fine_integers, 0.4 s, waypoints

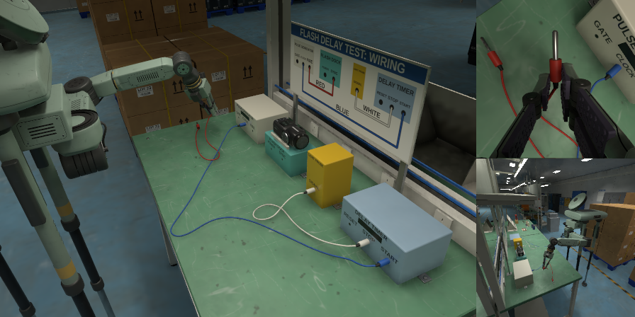R 704 351 109, 40 17 -90, 74 -63 21, 13. Base. Camera 317 -956 720, 30 79 -53, 92 -39 -7
70427,35066,10900,27299,13355,6941,1258,0,0,0

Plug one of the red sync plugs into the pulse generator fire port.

70883,29762,10876,28488,8050,11540,0,15,6,-1
